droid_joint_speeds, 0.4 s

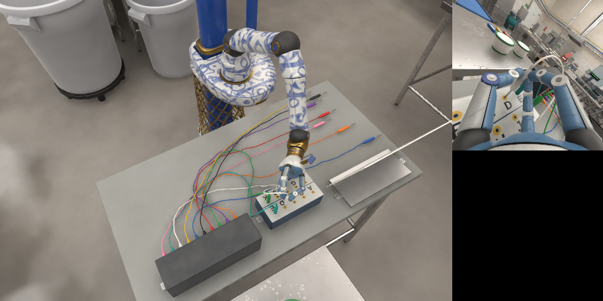R joints -9 54 -14 93 -125 58 -116, 738 -191 1032, 70 -71 -2, -70 -70 12, 5, tips 0 -15 146, 6 5 144, -7 5 143. Torso joints 555. Base. Camera 1080 -560 2007, -51 24 -83, 47 88 -4

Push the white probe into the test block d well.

[0.00, 0.01, 0.00, 0.00, 0.00, 0.01, 0.01, 0.94, 0.000, 0.000, 0.000, 0.000, 0.000, 0.000, 0.000, 0.000, 0.000, 0.000, 0.000, 0.000, 0.000]
